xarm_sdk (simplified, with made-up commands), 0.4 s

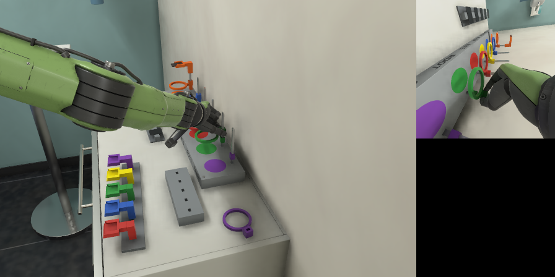R 380 -726 87, 13 -74 -66, 99 16 1, 4, tips 14 35 123, 15 63 125, 7 45 63, -10 43 55. Base. Camera -447 -582 602, 83 -11 -54, -13 -99 0
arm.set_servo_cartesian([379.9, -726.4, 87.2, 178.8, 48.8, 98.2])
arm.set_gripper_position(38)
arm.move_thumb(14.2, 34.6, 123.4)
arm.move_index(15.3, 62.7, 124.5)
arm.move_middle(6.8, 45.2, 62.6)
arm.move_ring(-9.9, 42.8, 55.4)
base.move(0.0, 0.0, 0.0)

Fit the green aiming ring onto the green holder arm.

arm.set_servo_cartesian([379.0, -727.4, 73.6, 179.3, 48.6, 98.6])
arm.set_gripper_position(0)
arm.move_thumb(18.3, 43.6, 121.4)
arm.move_index(17.3, 52.5, 121.8)
arm.move_ring(-9.8, 42.3, 55.7)
